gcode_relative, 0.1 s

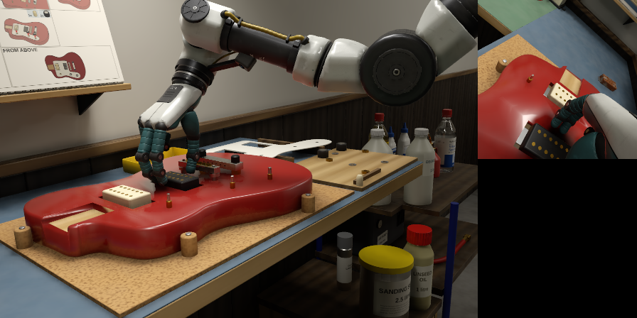R 584 -194 71, 0 0 -100, 41 91 0, 51, tips 15 14 124, 24 80 126, 7 80 125, -10 40 66, -21 39 60. Base. Camera 276 442 258, 29 -93 -24, -96 -29 -4

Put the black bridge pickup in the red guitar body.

G91 G1 X-0.1 Y-0.4 Z9.8 A0.0 B0.0 C0.0 S52.9
